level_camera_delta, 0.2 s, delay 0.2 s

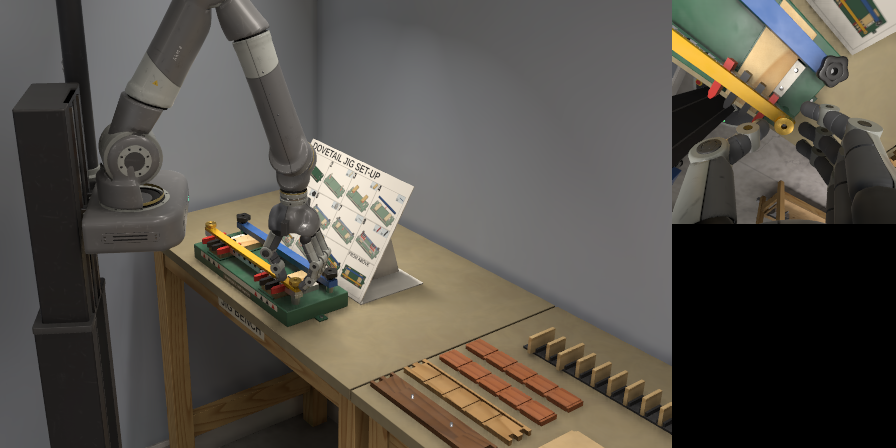R -87 940 1851, 0 100 -1, 95 -1 -30, 39, tips 0 -32 176, 30 30 178, 0 30 178, -30 30 178. Base. Camera 1053, 0 40 91, 100 0 0

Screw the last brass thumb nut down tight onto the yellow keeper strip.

R500500499500402501501t500499500i500500500m500500500r500500500 B500500500
